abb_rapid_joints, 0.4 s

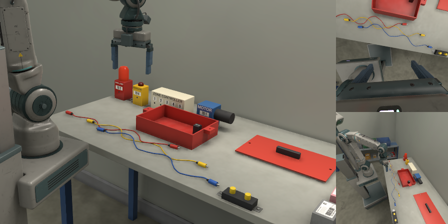R joints 23 -13 -25 117 -5 74 -45, 249 -245 1136, 0 0 -100, -1 -100 0, 108. Torso joints 490. Base. Camera -874 -802 1470, 87 33 -36, 37 -93 5
MoveAbsJ [22.8,-12.7,-24.6,117.5,-5.4,74.1,-45.1], vmax, fine, tool0;
g_MoveTo 107.8;
Set_torso [489.7];
Set_base [0.0,0.0,0.0];

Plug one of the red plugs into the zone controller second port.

MoveAbsJ [24.6,-8.6,-23.8,122.1,-0.8,60.6,-29.0], vmax, fine, tool0;
g_MoveTo 34.0;
Set_base [0.1,0.0,0.0];
